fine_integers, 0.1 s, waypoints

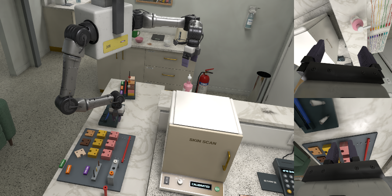R 159 -69 113, 0 1 -100, 87 49 0, 28. L 485 209 560, 0 0 -100, 0 100 0, 94. Base. Camera 1034 -961 1134, -48 68 -56, 78 62 7
15892,-6854,11348,-15797,-27091,-67,2840,48462,20921,55990,-5,31416,-4,9400,0,0,0

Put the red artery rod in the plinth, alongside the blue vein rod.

25001,-11797,10304,-15893,-27106,-69,2840,48465,20919,55986,-5,31421,-3,9400,0,-9,-3
